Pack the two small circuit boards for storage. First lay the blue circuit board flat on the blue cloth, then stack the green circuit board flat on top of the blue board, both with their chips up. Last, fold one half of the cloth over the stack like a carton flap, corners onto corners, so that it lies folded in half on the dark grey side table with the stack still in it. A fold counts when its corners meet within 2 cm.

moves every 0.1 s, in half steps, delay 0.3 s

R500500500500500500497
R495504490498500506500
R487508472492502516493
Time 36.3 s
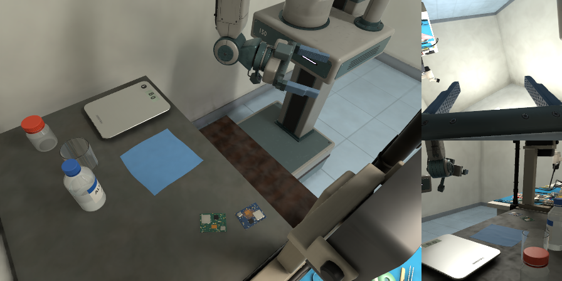C551 R568597379593507463537483591110e520507419

R475518446486504531500
R463526420481506546491
R451534401476506559500
R443538389474502569493
R439542390473498578500
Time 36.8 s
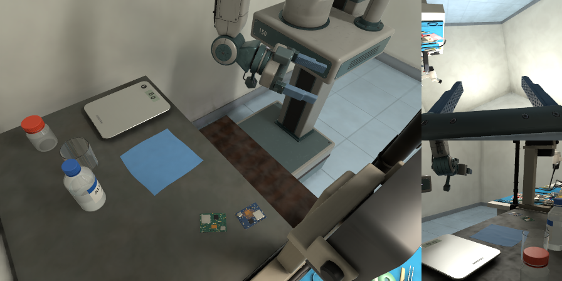C551 R563600369589521460541499591091e524505418

R437542393475494580493
R439542405478488582500
R440542414485484582495
R443540423488480583500e563494464
R446538433493478583496
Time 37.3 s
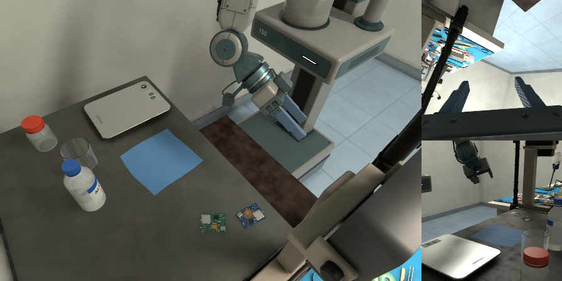C551 R550610343564560453524542587077e534501413

R446536444499474583500
R447534453504472581497
R450532462509468578500
R453532472516466576500
R458526480520468572500
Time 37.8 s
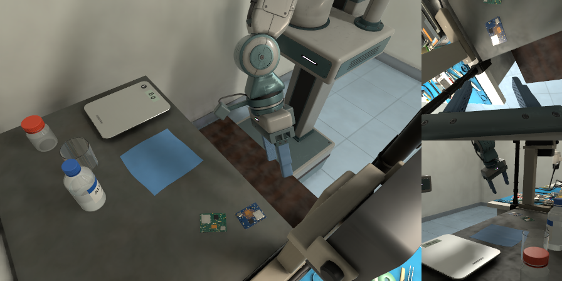C551 R536619326521588457473547584065e550501403

R466522487521472563497
R474514495518478549500
R481510499515486535500
R487504501509492521500
hold
